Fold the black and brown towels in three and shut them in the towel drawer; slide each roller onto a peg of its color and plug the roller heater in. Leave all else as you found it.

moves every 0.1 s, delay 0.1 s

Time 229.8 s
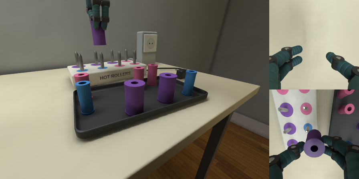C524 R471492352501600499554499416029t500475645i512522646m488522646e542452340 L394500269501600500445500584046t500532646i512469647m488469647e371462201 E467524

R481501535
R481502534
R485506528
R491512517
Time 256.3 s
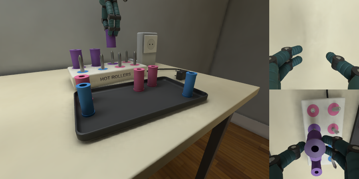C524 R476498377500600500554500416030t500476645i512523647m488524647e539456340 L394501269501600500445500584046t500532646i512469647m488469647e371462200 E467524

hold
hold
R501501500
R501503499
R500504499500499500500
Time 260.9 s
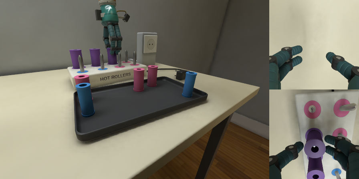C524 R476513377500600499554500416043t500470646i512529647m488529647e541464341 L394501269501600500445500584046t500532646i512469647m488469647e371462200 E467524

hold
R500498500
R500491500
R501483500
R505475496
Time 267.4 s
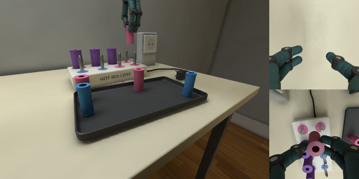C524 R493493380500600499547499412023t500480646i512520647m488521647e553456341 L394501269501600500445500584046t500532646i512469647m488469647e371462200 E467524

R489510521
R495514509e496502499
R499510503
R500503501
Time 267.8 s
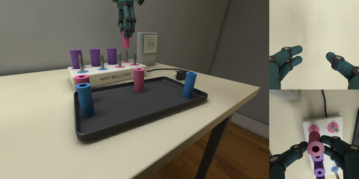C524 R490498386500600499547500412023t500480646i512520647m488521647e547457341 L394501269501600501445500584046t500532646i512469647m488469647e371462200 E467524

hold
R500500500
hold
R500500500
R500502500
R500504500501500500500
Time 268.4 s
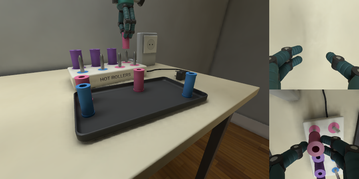C524 R490498386500600500547500412023t500480646i512520647m488521647e547457341 L394501269501600500445500584046t500532646i512469647m488469647e371462200 E467524

R500505501
R500505501
R500506500
R500506500
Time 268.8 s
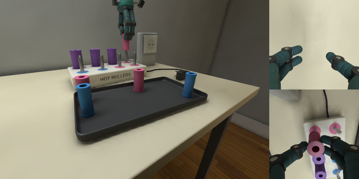C524 R490500386500600501547501412023t500480646i512520647m488521647e548458341 L394501269501600500445500584046t500532646i512469647m488469647e371462200 E467524

R500505500
R500505500
R500506500
R500506500
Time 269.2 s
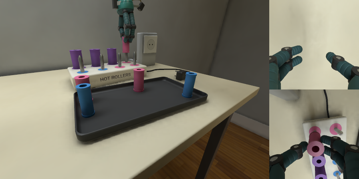C524 R490503386500600500547500412023t500480646i512520647m488521647e548459341 L394501269501600501445500584046t500532646i512469647m488469647e371462200 E467524

R500505500
R500505500
R500506500
R500506500
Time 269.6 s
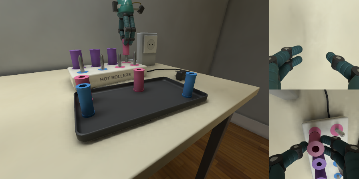C524 R490505386500600501547501412023t500480646i512520647m488521647e549460341 L394501269501600501445500584046t500532646i512469647m488469647e371462200 E467524

R500505500
R500505500
R500505500
R500505500
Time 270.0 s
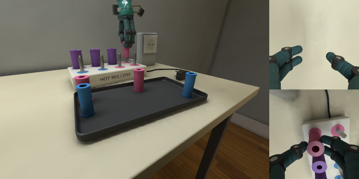C524 R490508386500600501547500411023t500480646i512520647m488521647e549462342 L394501269501600500445500584046t500532646i512469647m488469647e371462200 E467524

R500506500
R500506500
R500505500
R499505500
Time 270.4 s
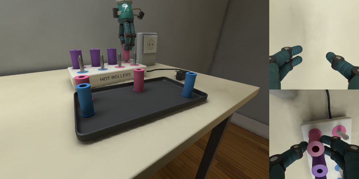C524 R490510386500600501547501411023t500480646i512520647m488521647e550463342 L394501269501600500445500584046t500532646i512469647m488469647e371462200 E467524

R499505500
R500506500
R500505500
R500504501
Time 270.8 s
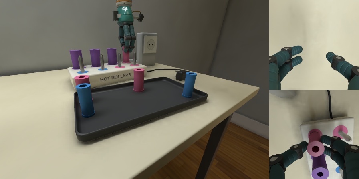C524 R490512386500600500547500412023t500480646i512520647m488521647e550464342 L394501269501600500445500584046t500532646i512469647m488469647e371462200 E467524

R500503500
hold
hold
hold
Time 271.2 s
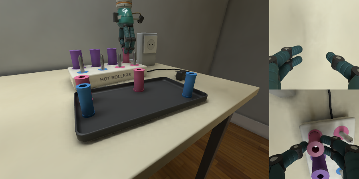C524 R490513386500600501547501411024t500480646i512520647m488521647e550464342 L394501269501600501445500584046t500532646i512469647m488469647e371462200 E467524

Rt500504499i500497499m500497499
Rt500501500i500500501m500500501
Rt500498500i500502500m500502500
Rt500497500i500503500m500503500
Rt500496499i500504499m500504499
Rt500494500i500505500m500505500
Ri500504500m500503500
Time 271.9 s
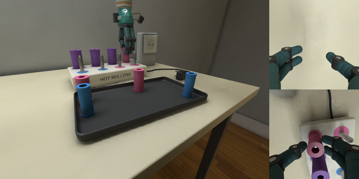C524 R490513386500600501547501412030t500476645i512523647m488524647e550464342 L394501269501600500445500584046t500532646i512469647m488469647e371462200 E467524

Rt500497500
hold
hold
R500495500
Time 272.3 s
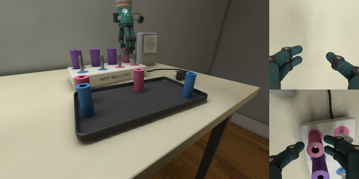C524 R490513386500600501547501411037t500472645i512526647m488526647e550464342 L394501269501600501445500584046t500532646i512469647m488469647e371462200 E467524

R500487500
R501478496
R503471489
R504475479
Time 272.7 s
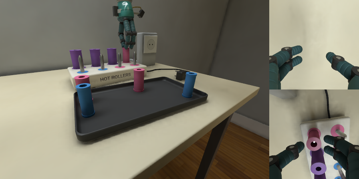C524 R491505384500600501547501412037t500472645i512526647m488526647e551461341 L394501269501600500445500584046t500532646i512469647m488469647e371462200 E467524

R507488468e525493498
R510499460t500499500i500501500m500501500
R510502458
R509502458
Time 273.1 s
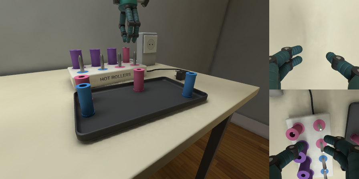C524 R494502368500600501547501412038t500472645i512527647m488527647e562459340 L394501269501600500445500584046t500532646i512469647m488469647e371462200 E467524

R509502458
R509502459t500499500i500501500m500501500
R509502459
R509502459e514495496
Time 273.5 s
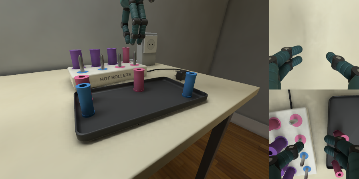C524 R498503350500600501547501412040t500471645i512528647m488528647e571459339 L394501269501600501445500584046t500532646i512469647m488469647e371462200 E467524

R509502459498500500500e514493495
R508508463
R506519472
R504529482
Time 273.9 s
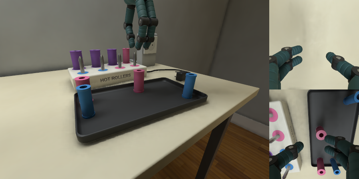C524 R502508334500600500547500412040t500471645i512528647m488528647e576459337 L394502269501600501445500584046t500532646i512469647m488469647e372462200 E467524

R502525493
R500517499
R500508500
hold
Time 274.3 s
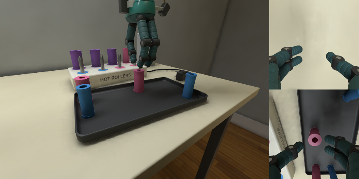C524 R502515332500600500547500411040t500471645i512528647m488528647e577462337 L394501269501600500445500584046t500532646i512469647m488469647e372462200 E467524

hold
R500503500e500506501 Le499505502
R500508500
R501513500
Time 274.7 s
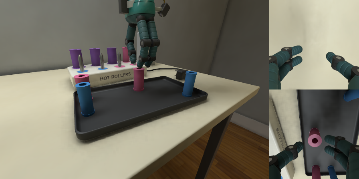C524 R502515332500600499547499412040t500471645i512528647m488528647e577462338 L394500269501600500445500584046t500532646i512469647m488469647e371462201 E467524

R500514501501501500500
R501516500
R500511501
R500506501
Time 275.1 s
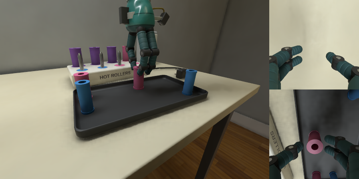C524 R502521333500600500546500411040t500471645i512528647m488528647e577464338 L394499269501600501445500584046t500532646i512469647m488469647e371461201 E467524

hold
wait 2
Rt500505500i500494500m500495500
hold
Rt500505500m500495500
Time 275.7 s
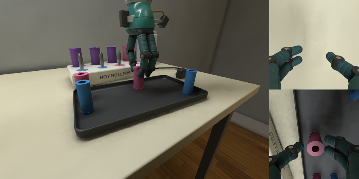C524 R502521333500600500546500411036t500473645i512526647m488526647e577464338 L394499269501600501445500584046t500532646i512469647m488469647e371461201 E467524

Rt500505500i500494500m500495500
Rt500505500i500494500m500495500
Rt500505500i500494500m500495500
Rt500499500i500499500m500498500
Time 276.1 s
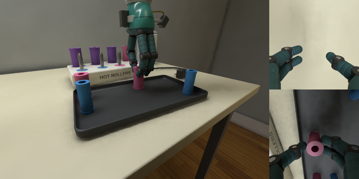C524 R502521333500600500546500411025t500478646i512519647m488521647e577464338 L394499269501600500445500584046t500532646i512469647m488469647e371461201 E467524

Rt500503499i500497499m500498499
Rt500507497i500495498m500495498
Rt500509497i500494498
Rt500509497i500494498m500495498
hold
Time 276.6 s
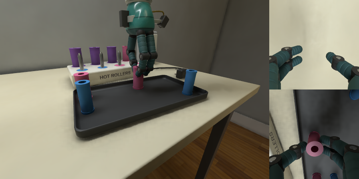C524 R502521333500600500546500411023t500479645i512519647m488520647e577464338 L394499269501600500445500584046t500532646i512469647m488469647e371461201 E467524

Rm500494498
hold
hold
R500492500
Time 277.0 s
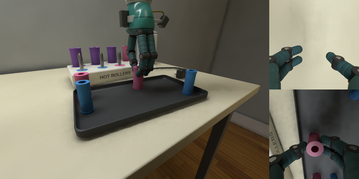C524 R502521333500600500546500411023t500479645i512519647m488520646e577464338 L394499269501600501445500584046t500532646i512469647m488469647e371461201 E467524

R500483500
R500473500501499500500
R499466500
R500463501
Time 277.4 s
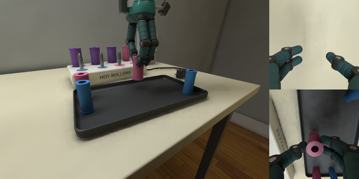C524 R502511333500600501547501412023t500479645i512519647m488520646e576460338 L394499269501600501445500584046t500532646i512469647m488469647e371461201 E467524

R500463505
R499468514
R498473523
R497478529e494492502
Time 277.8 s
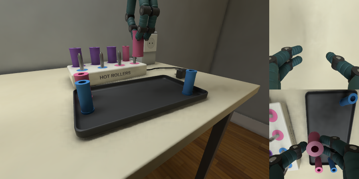C524 R502496338500600501547501412023t500479645i512519647m488520646e575456338 L394499269501600501445500584046t500532646i512469647m488469647e371461201 E467524

R497483532e493494502
R497490535500500500500e492497503
R497497536
R497499537
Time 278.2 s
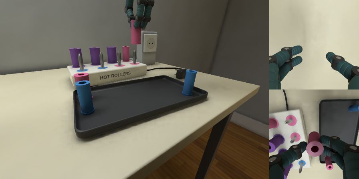C524 R500492353500600500547500412023t500479645i512519647m488520646e571454339 L394500269501600500445500584046t500532646i512469647m488469647e371462201 E467524

R498500537
R498502537
R497504534
R498510523
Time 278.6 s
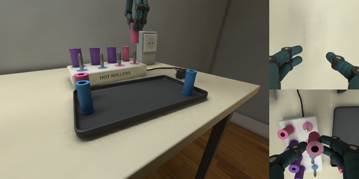C524 R499492369500600500547500412023t500479645i512519647m488520646e565456340 L394500269501600501445500584046t500532646i512469647m488469647e371461201 E467524

R499514509
R500510502
hold
hold
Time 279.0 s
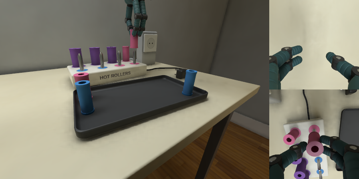C524 R499496371500600500547500412023t500479645i512519647m488520646e564458340 L394500269501600501445500584046t500532646i512469647m488469647e371461201 E467524

R500500500
R501501500
R501502501
R501504501
R501505501
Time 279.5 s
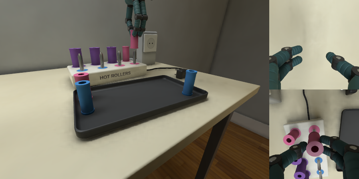C524 R499497372500600501547500412023t500479645i512519647m488520646e565458340 L394500269501600501445500584046t500532646i512469647m488469647e371461201 E467524

R501505501
R501505500
R500506500
R500505500
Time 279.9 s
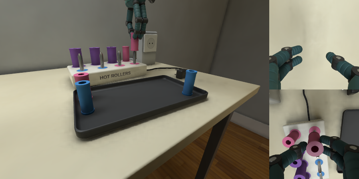C524 R500499372500600500547500412023t500479645i512519647m488520646e565459340 L394500269501600500445500584046t500532646i512469647m488469647e371461201 E467524

R500505500
R500505500
R500506500
R500506500
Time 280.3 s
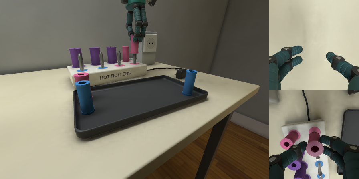C524 R500502372500600500547500412023t500479645i512519647m488520646e566460340 L394500269501600501445500584046t500532646i512469647m488469647e371461201 E467524

R500506500
R500505500
R500505500
R500506500
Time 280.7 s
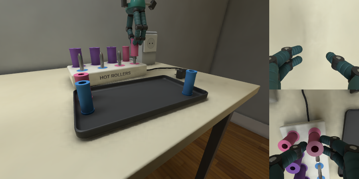C524 R500504372500600500547500412023t500479645i512519647m488520646e566461340 L394500269501600501445500584046t500532646i512469647m488469647e371461201 E467524

R500506500
R500505500
R500505500
R500506500
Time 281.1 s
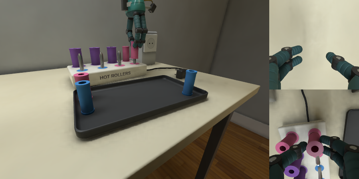C524 R500507372500600500547500412023t500479645i512519647m488520646e566462340 L394500269501600501445500584046t500532646i512469647m488469647e371461201 E467524

R500506500e503499499
R500505500
R500505500
R500506500i500493498
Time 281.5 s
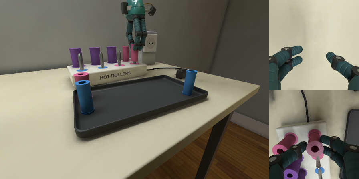C524 R500509372500600500547500412023t500479645i512519647m488520646e567462340 L394500269501600500445500584046t500532646i512469647m488469647e371461201 E467524

R500506500
R500505500
R500504500
R501503500
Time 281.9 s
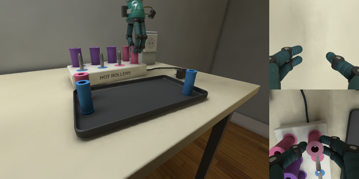C524 R500511372500600501547500412023t500479645i512518647m488520646e567463340 L394500269501600501445500584046t500532646i512469647m488469647e371461201 E467524

hold
R500500500
hold
hold
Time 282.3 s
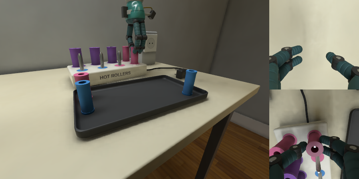C524 R500511372500600501547500412023t500479645i512518647m488520646e567463340 L394500269501600500445500584046t500532646i512469647m488469647e371461201 E467524

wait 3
Rt500506498i500495498m500496499
Rt500502500i500498500m500498500
Rt500499500i500501500m500501500
Rt500498500i500502500m500502500
Rt500497500i500503500m500503500
Rt500496500i500504500m500504500
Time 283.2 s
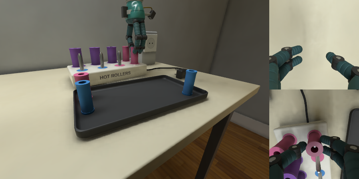C524 R500511372500600500547500412027t500477645i512520647m488521646e567463340 L394500269501600501445500584046t500532646i512469647m488469647e371461201 E467524

R501500500t500496500i500507500m500504500
Ri500505500
Rm500502500
hold
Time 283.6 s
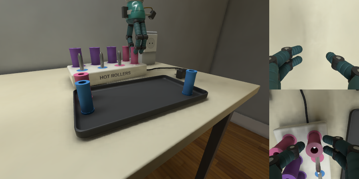C524 R500511372500600500547500412036t500473645i512526647m488525646e567463340 L394500269501600501445500584046t500532646i512469647m488469647e371461201 E467524

R499499500m500501500
R500492500
R500483500
R498474494500498500500
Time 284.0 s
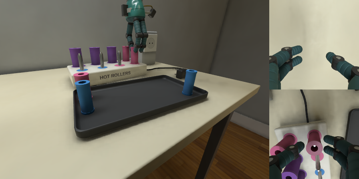C524 R500508372500600500547500412037t500473645i512526647m488526647e567462340 L394500269501600500445500584046t500532646i512469647m488469647e371461201 E467524

R494470486500496500500
R491480475500494500500
R488493465499492500500
R487500461499491500500
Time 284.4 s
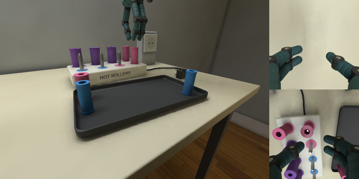C524 R496499362500600500554500416037t500473645i512526647m488526647e566459340 L394500269501600500445500584046t500532646i512469647m488469647e371461201 E467524

R486502460499490500500
R486502460500490500500e494499501
R486501460500491500500e492497501
R486501460499491500500
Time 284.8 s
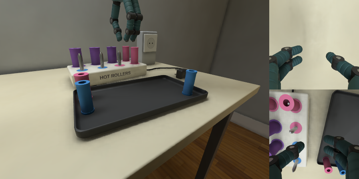C524 R490500344500600501566501425037t500473645i512526647m488526647e563459341 L394500269501600500445500584046t500532646i512469647m488469647e371461200 E467524

R486502460499490500500
R486502460499490500500
R486501460499491500500t500501500m500499500
R486501461500491500500
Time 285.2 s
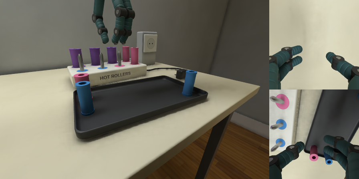C524 R484501326500600500576500435036t500473645i512526647m488526647e555460342 L394500269501600500445500584046t500532646i512469647m488469647e371462200 E467524

R486500461500490500500
R486501460499490500500
R487503461499491500500e476493499
R489513468499492501500e482491498
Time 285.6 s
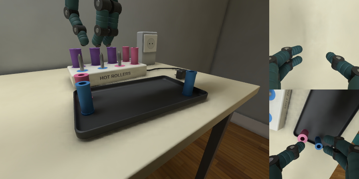C524 R478502309500600500585500447035t500473645i512526647m488525647e544459341 L394500269501600500445500584046t500532646i512469647m488469647e371462201 E467524

R492523477500494500500e485502499
R495526487
R498523496
R500513500
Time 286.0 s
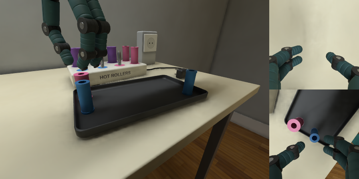C524 R476511302500600500587500451035t500473645i512526647m488525647e539462341 L394499269501600500445500584046t500532646i512469647m488469647e371461201 E467524

hold
hold
R500500500
hold
R500503500
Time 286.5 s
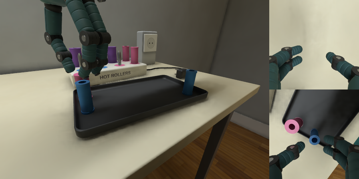C524 R476513302500600500587500451035t500473645i512526647m488525647e539463341 L394499269501600501445500584046t500532646i512469647m488469647e371461201 E467524

R500506500
R500509500
R500512500
R500514500
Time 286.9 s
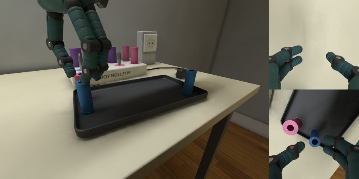C524 R476516302500600500587500451035t500473645i512526647m488525647e539465341 L394499269501600501445500584046t500532646i512469647m488469647e371461201 E467524

R500514500
R499511500
R499508500500500501500
R500504500
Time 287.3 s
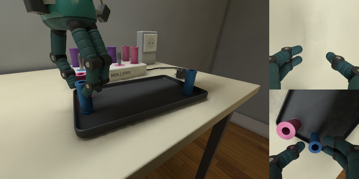C524 R476521303500600500587500451035t500473645i512526647m488525647e540468342 L394499269501600500445500584046t500532646i512469647m488469647e371461201 E467524

hold
R500500500
hold
Rt500503500i500496500m500497500
Rt500505500i500494500m500495500
Rt500505500
